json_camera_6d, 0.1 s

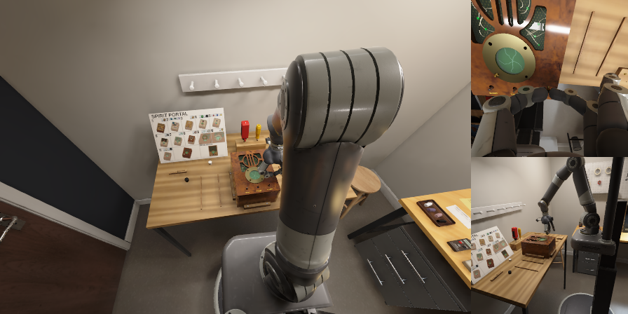R 179 83 772, 7 72 69, 98 -19 10, 1, tips 0 -15 158, 30 106 171, 0 9 161, -30 100 174. Base. Head -5 50. Camera 822, 0 -64 -77
{"arm": {"position": [0.179, 0.083, 0.772], "rotation": [-0.209, -0.666, 0.716, 0.976, -0.194, 0.104], "gripper": 0.001, "thumb": [0.000, -0.015, 0.158], "index": [0.030, 0.106, 0.171], "middle": [0.000, 0.009, 0.161], "ring": [-0.030, 0.100, 0.174]}, "base": [0.000, 0.000, 0.000], "head": [-0.093, 0.881]}

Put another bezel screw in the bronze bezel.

{"arm": {"position": [0.145, 0.083, 0.773], "rotation": [-0.167, -0.668, 0.725, 0.984, -0.155, 0.085], "gripper": 0.000, "thumb": [0.000, -0.011, 0.156], "index": [0.030, 0.111, 0.167], "middle": [0.000, 0.004, 0.158], "ring": [-0.030, 0.100, 0.174]}, "base": [0.000, 0.000, 0.000], "head": [-0.094, 0.881]}
